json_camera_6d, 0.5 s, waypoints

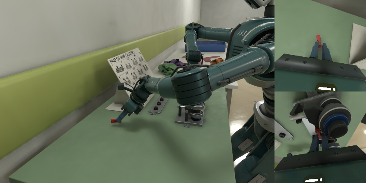R 248 42 954, -10 99 -4, 94 8 -33, 11. L -75 117 885, -58 69 44, 30 -32 90, 14. Base. Camera 1290, -4 -94 -34
{"right": {"position": [0.248, 0.042, 0.954], "rotation": [0.323, 0.073, 0.944, 0.941, 0.078, -0.328], "gripper": 0.011}, "left": {"position": [-0.075, 0.117, 0.885], "rotation": [-0.759, -0.650, 0.020, 0.301, -0.324, 0.897], "gripper": 0.014}, "base": [0.000, 0.000, 0.000]}

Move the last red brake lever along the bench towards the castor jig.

{"right": {"position": [0.248, 0.044, 0.956], "rotation": [0.325, 0.075, 0.943, 0.941, 0.076, -0.330], "gripper": 0.000}, "left": {"position": [0.003, 0.145, 0.811], "rotation": [-0.797, -0.557, -0.235, -0.049, -0.328, 0.943], "gripper": 0.000}, "base": [0.000, 0.000, 0.000]}
